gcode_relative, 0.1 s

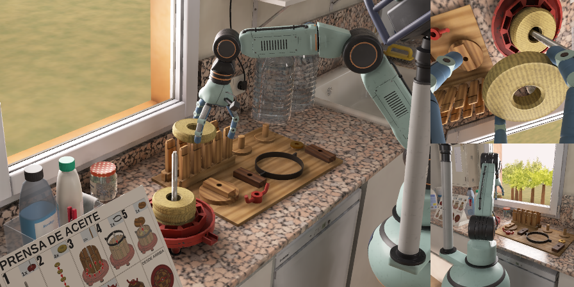R 495 338 299, 12 11 -99, 73 66 16, 122, tips 0 -64 149, 63 32 148, -65 34 148. Base. Camera -508 1570 1060, 55 -70 -45, -77 -64 4

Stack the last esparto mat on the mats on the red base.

G91 G1 X-1.9 Y22.6 Z2.0 A0.0 B-0.2 C0.1 S107.4
